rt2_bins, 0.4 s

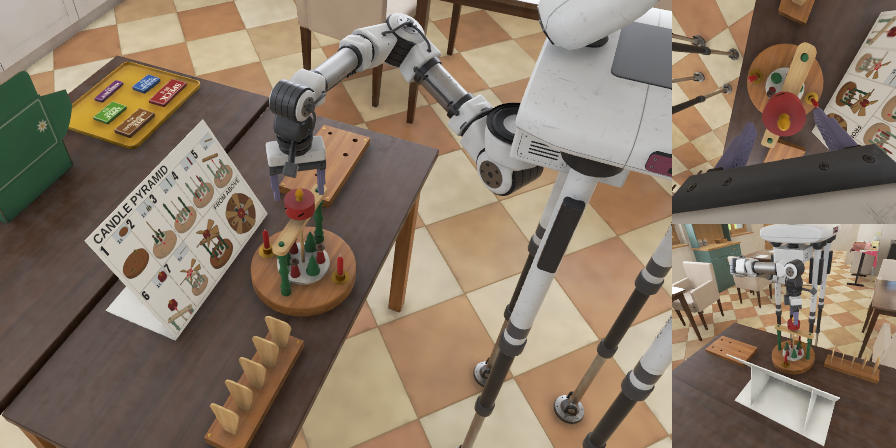R 621 209 279, -1 0 -100, 82 57 -1, 80. Base. Camera 185 992 1146, 28 -62 -73, -91 -41 0

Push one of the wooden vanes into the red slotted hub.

0 129 128 147 128 128 128 69 128 128 128
